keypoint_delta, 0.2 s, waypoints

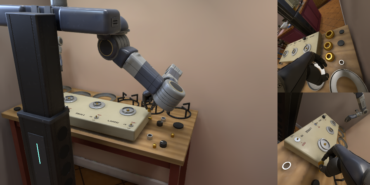R 73 510 1058, 1 100 0, -93 1 37, 4, tips 15 34 124, 16 60 125, 7 45 63, -10 42 56, -22 42 51. L -576 478 1482, -2 99 17, -16 -17 97, 21, tips 15 -29 124, 23 -65 125, 6 -65 126, -10 -40 66, -21 -39 60. Base. Camera 637, 1 37 93, 100 -3 0

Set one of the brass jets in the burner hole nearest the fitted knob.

R410490529497500507503500497t501513496i502487495m500500500r499502499l501499500 L499501500499499503502500495t500500500i500500501m500500500r500500500l501500499 B500500500
